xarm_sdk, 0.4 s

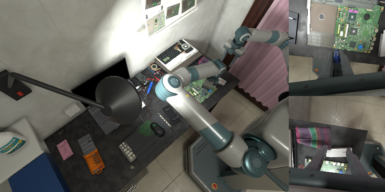R 497 -347 148, 0 0 -100, -100 1 0, 60. L 444 -42 149, 0 0 -100, 25 -97 0, 19. Base. Camera 252 577 1131, 39 -27 -88, -65 -76 -5
right.set_servo_cartesian([497.1, -347.2, 147.6, 179.9, -0.1, -90.6])
right.set_gripper_position(399)
left.set_servo_cartesian([444.4, -41.7, 148.7, 180.0, -0.1, 14.6])
left.set_gripper_position(127)
base.move(0.0, 0.0, 0.0)

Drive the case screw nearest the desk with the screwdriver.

right.set_servo_cartesian([496.8, -347.4, 147.4, 179.9, -0.1, -90.6])
left.set_servo_cartesian([432.1, -31.0, 146.6, 180.1, -0.2, 45.1])
left.set_gripper_position(0)
